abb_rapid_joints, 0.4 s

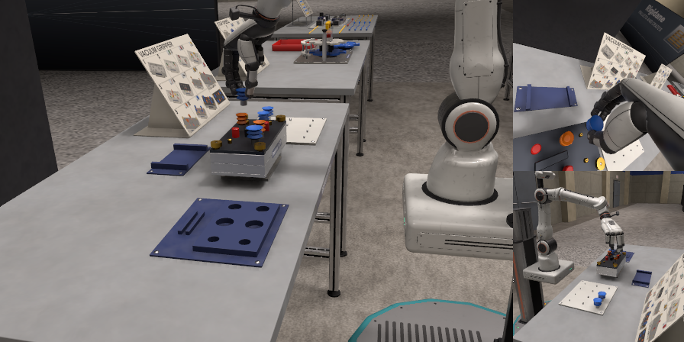R joints 0 -3 106 -48 61 40, 605 -71 179, 1 -1 -100, 75 -67 1, 29, tips 21 40 176, 34 90 178, 9 91 178, -15 61 80, -31 59 72. Torso joints 374. Base. Camera 251 1203 468, 23 -90 -37, -97 -23 -4
MoveAbsJ [-0.5,-3.0,105.7,-47.8,60.9,39.8], vmax, fine, tool0;
g_MoveTo 29.1;
Set_thumb [20.9,40.1,176.2];
Set_index [34.2,90.1,178.1];
Set_middle [9.1,90.9,177.5];
Set_ring [-14.6,60.5,79.6];
Set_little [-31.2,59.1,72.5];
Set_torso [373.9];
Set_base [0.0,0.0,0.0];

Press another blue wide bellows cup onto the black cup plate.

MoveAbsJ [-13.8,-0.9,103.5,-55.6,71.8,51.3], vmax, fine, tool0;
g_MoveTo 14.1;
Set_thumb [24.0,69.8,167.2];
Set_index [31.6,74.4,173.3];
Set_middle [8.5,77.8,172.4];
Set_ring [-15.0,61.0,79.1];
Set_little [-30.3,58.7,72.4];
Set_base [0.0,-0.1,0.0];
